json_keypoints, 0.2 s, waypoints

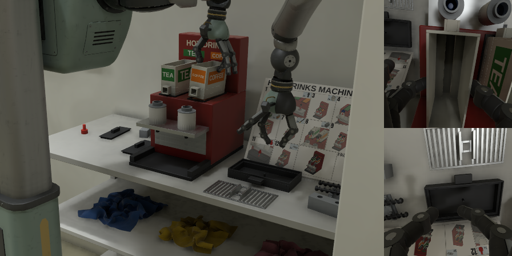R 524 -322 147, -2 4 -100, -6 100 4, 25, tips 0 -22 145, 23 103 129, 0 21 146, -23 103 129. L 605 -39 318, -7 7 -99, -8 99 8, 50, tips 0 35 145, 23 -78 145, 0 -32 146, -23 -78 145. Base. Camera -630 -861 576, 77 56 -30, 59 -81 2
{"right": {"points": [526.3, -326.3, 266.9, 525.7, -344.5, 146.2, 522.9, -299.5, 147.8], "thumb": [0.0, -22.2, 144.8], "index": [23.0, 102.5, 129.2], "middle": [0.0, 20.6, 146.5], "ring": [-23.0, 102.5, 129.2]}, "left": {"points": [613.8, -47.9, 437.0, 602.4, -4.4, 320.3, 607.7, -74.1, 314.9], "thumb": [0.0, 35.4, 144.6], "index": [23.0, -77.9, 144.8], "middle": [0.0, -32.4, 146.1], "ring": [-23.0, -78.1, 145.0]}, "base": [0.0, 0.0, 0.000]}

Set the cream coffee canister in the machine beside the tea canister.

{"right": {"points": [526.0, -323.8, 268.0, 525.5, -341.9, 147.3, 522.7, -297.2, 148.9], "thumb": [0.0, -22.3, 144.9], "index": [23.0, 102.6, 129.1], "middle": [0.0, 20.7, 146.0], "ring": [-23.0, 102.6, 129.1]}, "left": {"points": [613.4, -48.1, 436.7, 603.2, -12.5, 319.2, 607.4, -67.8, 315.2], "thumb": [0.0, 18.0, 140.6], "index": [23.0, -78.7, 144.6], "middle": [0.0, -7.7, 139.1], "ring": [-23.0, -78.6, 144.6]}, "base": [-0.1, 0.2, 0.000]}
